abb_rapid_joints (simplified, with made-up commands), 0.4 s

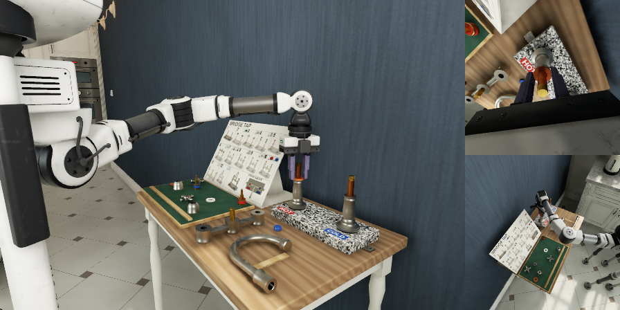R joints -10 101 90 73 79 93 71, 783 -282 135, 0 0 -100, 71 -71 0, 31. Torso joints 536. Base. Camera -14 -577 372, 81 55 -20, 56 -83 -1
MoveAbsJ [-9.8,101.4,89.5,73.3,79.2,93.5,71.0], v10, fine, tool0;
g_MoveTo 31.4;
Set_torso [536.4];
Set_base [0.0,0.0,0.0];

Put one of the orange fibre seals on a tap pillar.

MoveAbsJ [-9.8,101.3,89.6,73.2,79.3,93.4,71.1], v10, fine, tool0;
g_MoveTo 45.4;
